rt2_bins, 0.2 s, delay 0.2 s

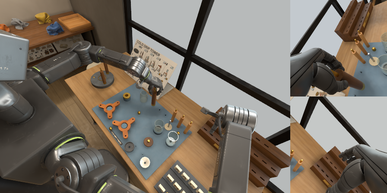R 519 -442 335, 0 0 -100, 100 0 0, 81, tips 13 -10 103, 18 89 104, 3 90 105, -11 90 102, -24 88 86. L 531 -121 254, 1 0 -100, -71 71 -1, 19, tips 13 -22 104, 20 -52 106, 5 -53 105, -8 -35 48, -18 -35 43. Base. Camera 126 -377 820, 48 39 -78, 65 -76 3

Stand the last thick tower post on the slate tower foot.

0 128 128 128 128 128 128 0 128 128 128 128 128 128 128 128 128 128 128 128 128 128 128 124 132 116 129 127 125 243 128 128 128 128 128 128 128 128 128 128 128 128 128 128 128 128 128 128
